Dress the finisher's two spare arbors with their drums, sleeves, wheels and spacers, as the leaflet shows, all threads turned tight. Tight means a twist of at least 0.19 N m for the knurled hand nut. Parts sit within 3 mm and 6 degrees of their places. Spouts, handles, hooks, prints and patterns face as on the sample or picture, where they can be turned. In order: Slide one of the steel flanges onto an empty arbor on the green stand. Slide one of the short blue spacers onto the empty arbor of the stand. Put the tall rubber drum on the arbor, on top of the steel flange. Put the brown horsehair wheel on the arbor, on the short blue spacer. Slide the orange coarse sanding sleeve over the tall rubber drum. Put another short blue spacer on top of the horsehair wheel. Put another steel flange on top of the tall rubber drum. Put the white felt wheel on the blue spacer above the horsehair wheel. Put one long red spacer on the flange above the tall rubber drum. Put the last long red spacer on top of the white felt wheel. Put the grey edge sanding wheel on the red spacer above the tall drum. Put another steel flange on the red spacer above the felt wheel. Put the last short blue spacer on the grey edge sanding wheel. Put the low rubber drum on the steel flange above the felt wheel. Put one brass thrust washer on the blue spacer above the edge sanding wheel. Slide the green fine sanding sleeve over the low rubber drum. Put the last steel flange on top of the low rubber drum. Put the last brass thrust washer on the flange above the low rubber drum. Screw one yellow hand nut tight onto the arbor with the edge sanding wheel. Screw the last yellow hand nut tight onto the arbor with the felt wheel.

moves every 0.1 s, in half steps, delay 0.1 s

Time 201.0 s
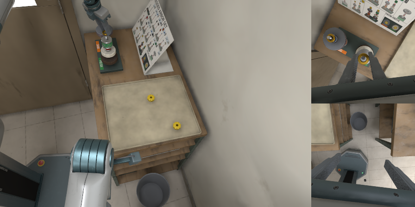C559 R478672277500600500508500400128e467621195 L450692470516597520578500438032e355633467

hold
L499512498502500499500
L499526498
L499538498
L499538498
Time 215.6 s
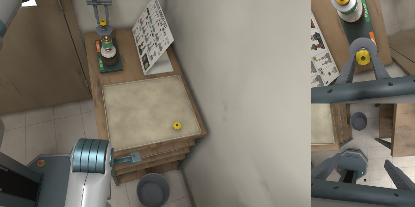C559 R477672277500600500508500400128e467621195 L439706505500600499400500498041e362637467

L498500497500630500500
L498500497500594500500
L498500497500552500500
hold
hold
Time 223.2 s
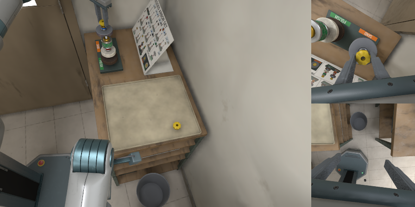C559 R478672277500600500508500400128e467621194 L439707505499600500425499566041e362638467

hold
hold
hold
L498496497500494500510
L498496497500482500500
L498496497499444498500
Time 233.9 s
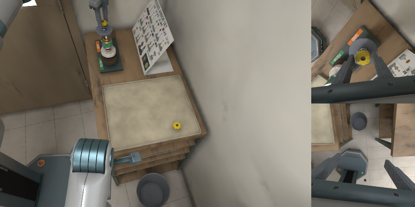C559 R477672277500600500508500400128e467621195 L439707504500600500541500591051e362638467

L499496498500554500500
L498498497500592500500
L498498497500618500500
L498498497500630500500
L498498497499632498500
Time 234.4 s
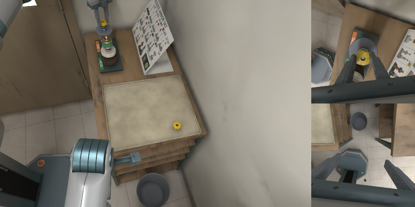C559 R477672277500600500508500400128e467621195 L439707505500600500581500558041e362638467

L498498497499634498500
L498498497500634500500
L498498497500634500500
L498498497500634500500
L498498497500634500500
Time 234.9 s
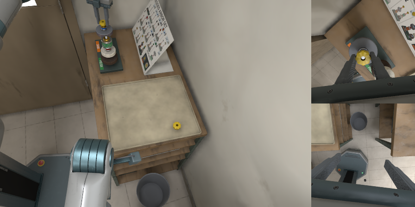C559 R477672278500600500508500400128e467621195 L439707505500600500594500466041e362638467

L498498497500634500500
L498498497500634500500
L498498497500634500500
L498498497500634500500
L498498497500634500500
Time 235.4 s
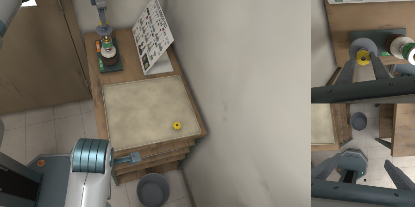C559 R477672278500600500508500400128e467621195 L439707505500600500526500403041e362637467

L498498497500634500500
L498498497500634500500
L498498497500634500500
L498498497500634500500
L498498497500634500500
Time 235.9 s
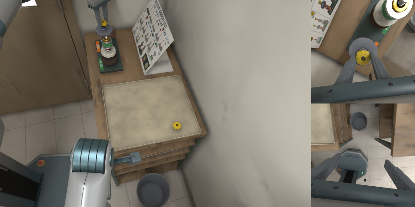C559 R477672278500600500508500400128e467621195 L439707505500600500435500424041e362638467

L498498497500634500500
L498498497500634500500
L498498497500634500500
L498498497500634500500
L498498497500634500500
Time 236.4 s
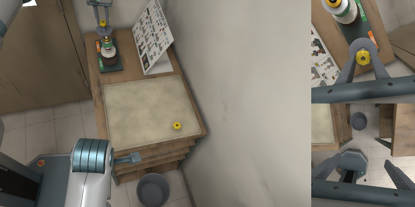C559 R477672278500600500508500400128e467621195 L439707505500600499401500511041e362638467

L498498497500628500500
L498498497500592500500
hold
hold
hold
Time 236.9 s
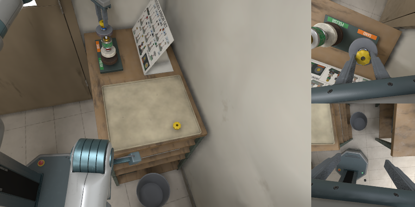C559 R477672277500600500508500400128e467621195 L439707505500600500430500571041e362639467

L498496497500502500500
hold
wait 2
L498496497502494499510
L498496497502480499500
L498498497500444500500
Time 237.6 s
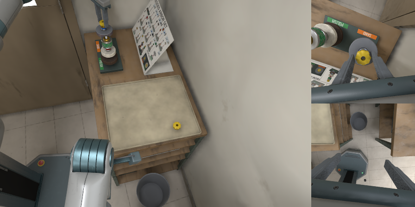C559 R477672278500600500508500400128e467621195 L439707505500600500429500571051e362639467

L496498498500406500500
L496498498500378500500
L496498498500366500500
L495496496500362500500
L496496498500360500500
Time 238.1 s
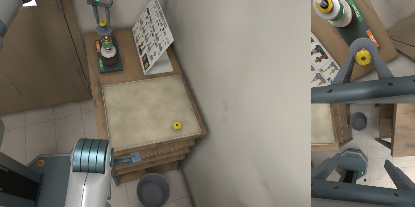C559 R477672278500600500508500400128e467621195 L439708505500600500400500506051e362638467

L498496497500360500500
L498498497500360500500
L498498497500360500500
L496498498500360500500
L496496498500360500500
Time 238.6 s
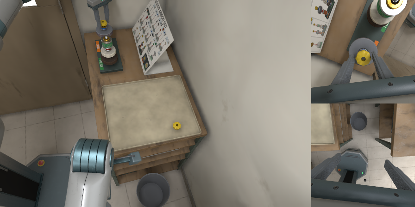C559 R477672278500600500508500400128e467621195 L439707505500600500442500418051e362638467

L496496498500360500500
L498496497500362500500
L498498497500362500500
L498498497500362500500
L495498496500360500500
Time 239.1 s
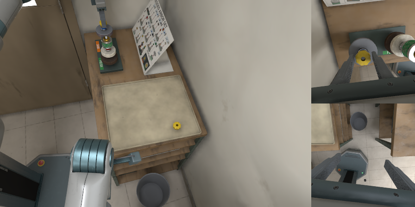C559 R477672277500600500508500400128e467621195 L439707505500600500538500407051e362638467

L495498496500360500500
L496496498500360500500
L498496497500360500500
L498496497500368500500
L498498497500406500500
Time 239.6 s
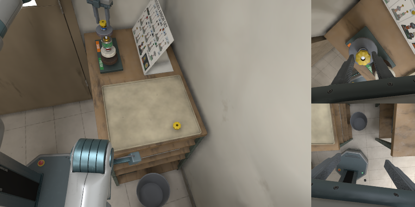C559 R477672277500600500508500400128e467621195 L439707505500600500599500483051e362638467

L498498497500448500500
hold
hold
hold
hold
L498496497502508499479
